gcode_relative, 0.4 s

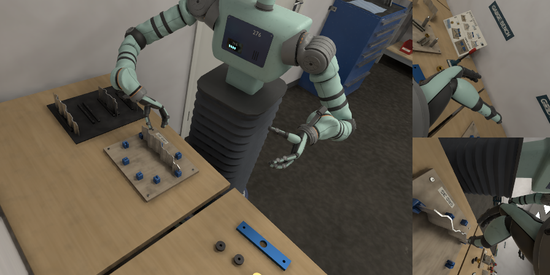R 394 -116 117, 35 56 -75, -87 49 -4, 33, tips 13 16 105, 18 62 105, 4 62 105. L 402 302 323, 64 -76 8, -72 -57 39, 81, tips 13 10 103, 18 -89 104, 3 -89 105. Base. Camera 1024 418 854, -66 -34 -68, -58 80 17

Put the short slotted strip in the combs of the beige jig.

T1 G91 G1 X-11.6 Y-25.2 Z-0.1 A-5.7 B3.5 C-15.4 S33.3
